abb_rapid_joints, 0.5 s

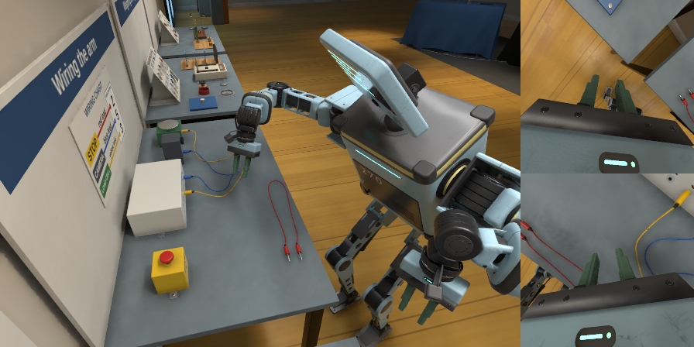R joints 109 81 -70 125 88 -75 13, 461 -347 145, 33 20 -92, 51 -86 0, 31. L joints 152 75 -103 133 -85 93 -111, 403 334 194, 20 5 -98, 20 -98 -1, 31. Torso joints 350. Base. Camera 842 463 818, -40 -69 -61, -86 51 -2
T_ROB_R: MoveAbsJ [109.2,81.4,-70.3,125.2,88.1,-75.5,13.3], vmax, fine, tool0;
T_ROB_R: g_MoveTo 30.5;
T_ROB_L: MoveAbsJ [151.7,74.9,-103.4,132.9,-84.6,93.0,-111.3], vmax, fine, tool0;
T_ROB_L: g_MoveTo 30.5;
Set_torso [350.3];
Set_base [0.0,0.0,0.0];

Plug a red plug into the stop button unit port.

T_ROB_R: MoveAbsJ [110.6,62.5,-72.8,130.2,84.8,-77.1,18.3], vmax, fine, tool0;
T_ROB_L: MoveAbsJ [151.8,74.9,-103.3,132.8,-84.5,93.1,-111.4], vmax, fine, tool0;
Set_torso [349.4];
Set_base [-0.1,0.1,0.0];
